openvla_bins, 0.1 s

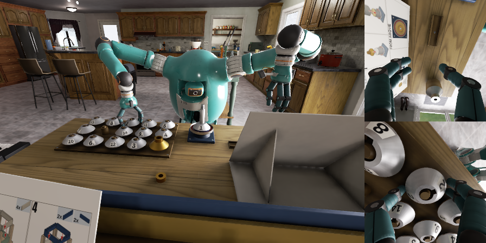R -277 3 944, 1 90 43, 77 -28 56, 82, tips 0 -49 146, 12 50 147, -12 50 147. L 349 -63 661, -1 91 42, 1 -42 91, 57, tips 0 37 146, 12 -37 147, -12 -37 147. Base. Camera 423, 0 -91 -42

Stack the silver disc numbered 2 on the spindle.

128 128 128 128 128 128 157 128 126 128 128 126 128 128 130 128 128 128 128 128 128 128 114 128 128 128 128 128 128 128 128 128 128 128 128
